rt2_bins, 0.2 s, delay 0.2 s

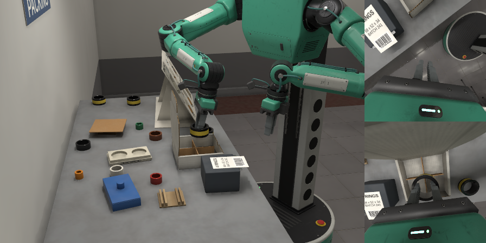R 579 89 918, 18 -10 -98, -44 -90 1, 29. L 442 301 940, 8 -9 -99, -95 -30 -5, 12. Base. Camera 1413 1152 1494, -54 -75 -38, -81 59 -2

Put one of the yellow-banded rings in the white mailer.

0 134 131 124 128 128 127 184 128 128 128 128 128 128 227 128 128 128
